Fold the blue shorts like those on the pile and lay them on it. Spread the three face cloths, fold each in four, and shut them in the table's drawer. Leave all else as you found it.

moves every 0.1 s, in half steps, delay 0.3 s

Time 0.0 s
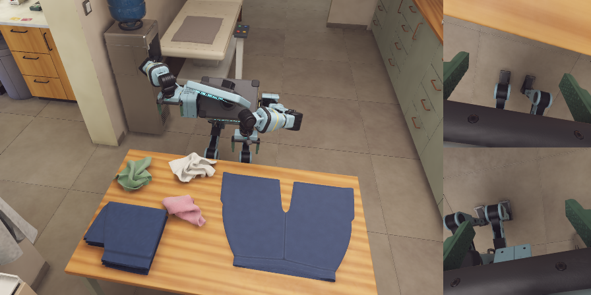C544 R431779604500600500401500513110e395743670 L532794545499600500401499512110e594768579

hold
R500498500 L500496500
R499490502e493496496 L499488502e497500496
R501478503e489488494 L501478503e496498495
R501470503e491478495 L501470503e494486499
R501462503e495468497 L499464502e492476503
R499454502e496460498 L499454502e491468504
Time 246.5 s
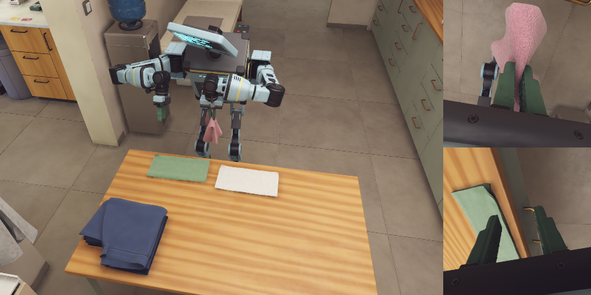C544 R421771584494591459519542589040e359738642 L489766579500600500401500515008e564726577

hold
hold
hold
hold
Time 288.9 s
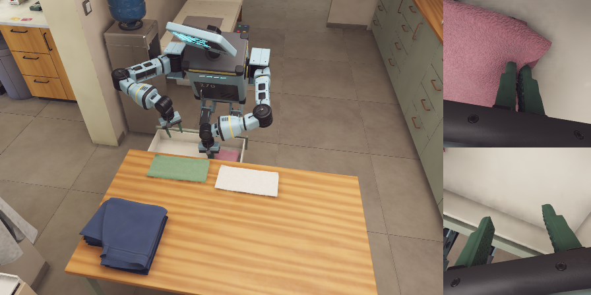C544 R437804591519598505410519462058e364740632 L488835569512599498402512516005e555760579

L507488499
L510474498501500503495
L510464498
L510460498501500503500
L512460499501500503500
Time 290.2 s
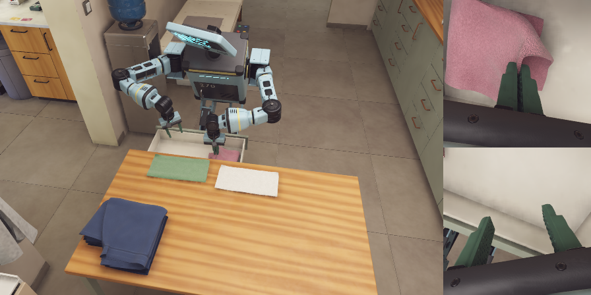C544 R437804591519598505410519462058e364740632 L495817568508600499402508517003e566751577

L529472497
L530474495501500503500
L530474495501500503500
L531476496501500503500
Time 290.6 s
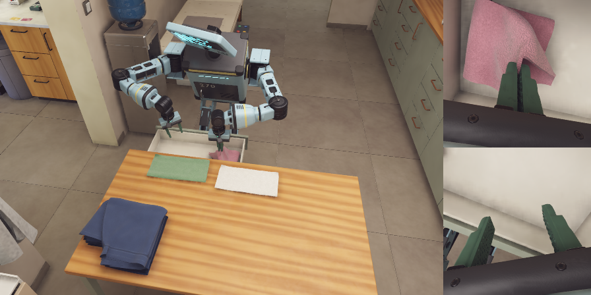C544 R437804591519598505410519462058e364740632 L501810567505600499402505517003e574747578

L531478496501500503500
L532478494501500503500
L535478493501500503500
L534480495501500503500
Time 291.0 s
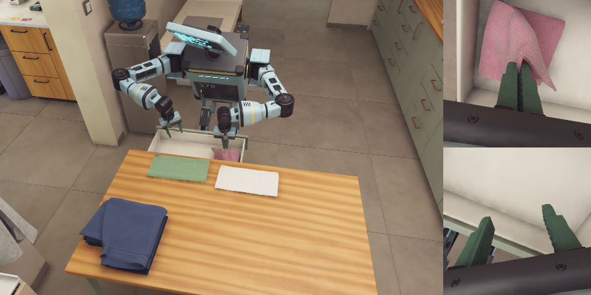C544 R437804591519598505410519462058e364740632 L508805566503600500401503517003e581744580

L527484496
L520490497
L512496499
L504498500
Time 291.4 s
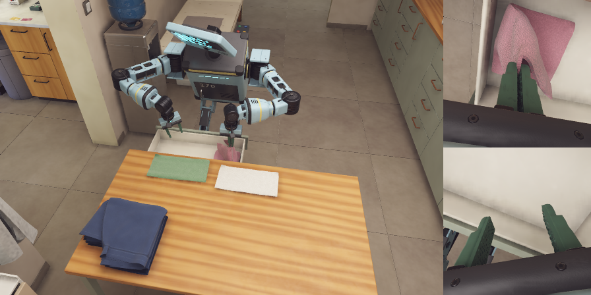C544 R437804591519598505410519462058e364740632 L515800565501600500401501517003e589742583

L500500500501500503500
hold
hold
hold
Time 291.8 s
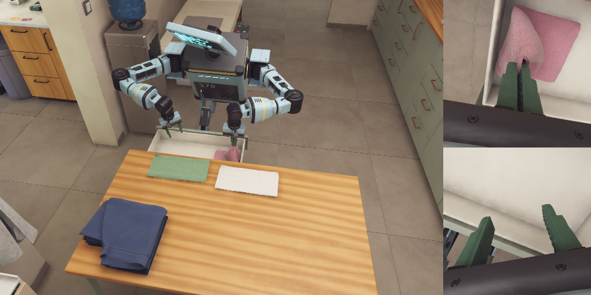C544 R437804591519598505410519462058e364740632 L518799564501600500401501517003e592741584

hold
hold
hold
hold
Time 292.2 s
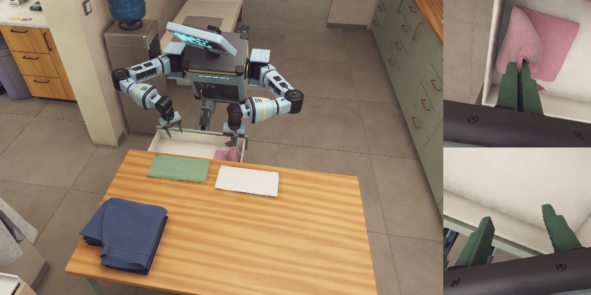C544 R437804591519598505410519462058e364740632 L518799564500600500401500517003e592742584

hold
hold
hold
hold
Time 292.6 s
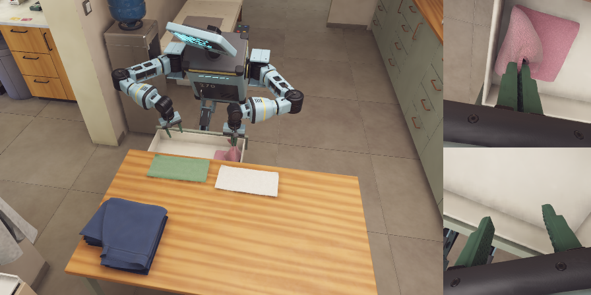C544 R437804591519598505410519462058e364740632 L518799564500600500401500517003e592742584

hold
hold
hold
hold
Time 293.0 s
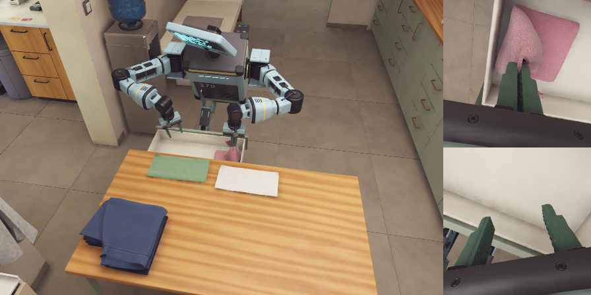C544 R437804591519598505410519462058e364740632 L518799564500600500401500517003e592742584

hold
hold
hold
hold
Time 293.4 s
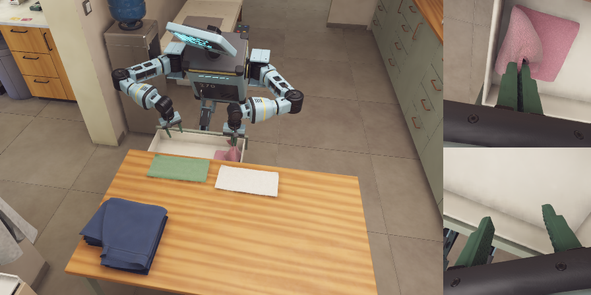C544 R437804591519598505410519462058e364740632 L518799564500600500401500517003e592742584

hold
hold
hold
hold
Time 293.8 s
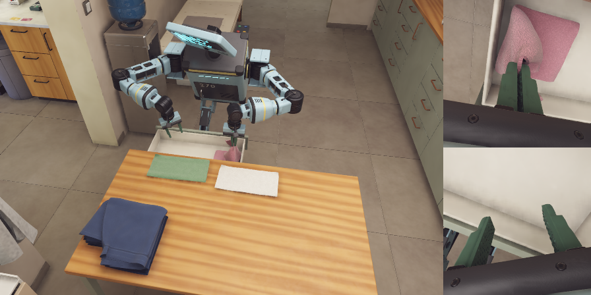C544 R437804591519598505410519462058e364740632 L518799564500600500401500517003e592742584

hold
hold
hold
L498500499
